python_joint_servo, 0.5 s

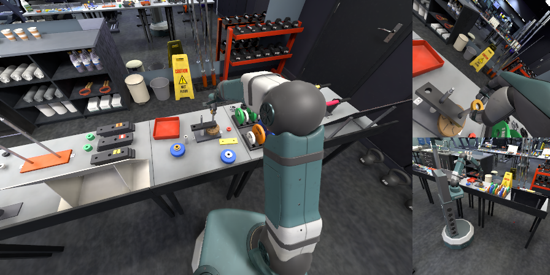R joints -24 28 97 18 0, 618 269 983, 0 0 -100, 91 41 0, 24, tips 15 27 124, 21 66 125, 4 66 126. Torso joints 599. Base. Head 11 53. Camera 13 187 1543, 60 12 -79, 19 -98 0
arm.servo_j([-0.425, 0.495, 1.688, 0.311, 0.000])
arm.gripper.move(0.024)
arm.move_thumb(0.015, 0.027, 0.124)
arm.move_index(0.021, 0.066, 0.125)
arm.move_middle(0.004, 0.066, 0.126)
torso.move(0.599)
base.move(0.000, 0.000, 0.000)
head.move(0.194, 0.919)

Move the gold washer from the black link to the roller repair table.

arm.servo_j([-0.425, 0.485, 1.677, 0.333, 0.000])
arm.gripper.move(0.009)
arm.move_thumb(0.015, 0.037, 0.122)
arm.move_index(0.021, 0.061, 0.124)
arm.move_middle(0.004, 0.062, 0.124)
